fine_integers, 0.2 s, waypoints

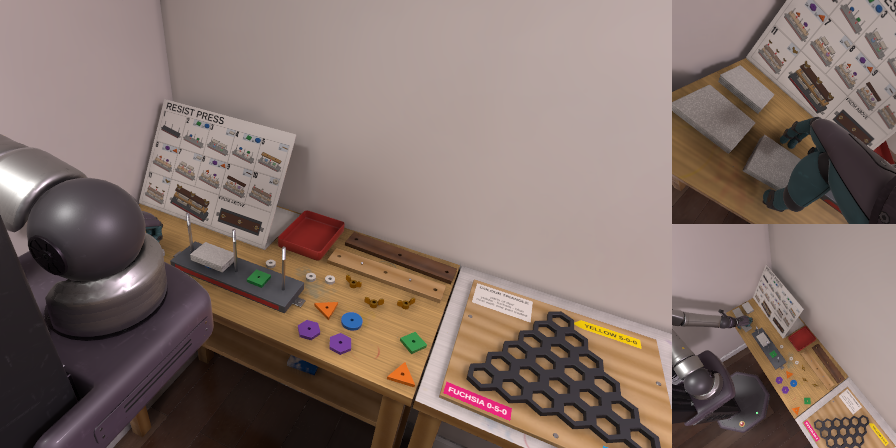R 388 330 20, 1 1 -100, 100 6 1, 69, tips 15 4 124, 24 89 126, 6 89 125, -10 40 65, -21 39 60. Base. Camera -204 -398 700, 77 30 -56, 41 -91 8
38777,32990,1961,21536,22856,129,6946,1523,440,12435,2366,8885,12574,642,8887,12503,-1003,3987,6547,-2146,3901,5987,0,0,0

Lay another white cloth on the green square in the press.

38775,32988,1961,21532,22856,123,5609,1523,1340,12435,2366,8185,12574,642,7987,12503,-999,3951,6490,-2089,3910,5922,-10,12,0
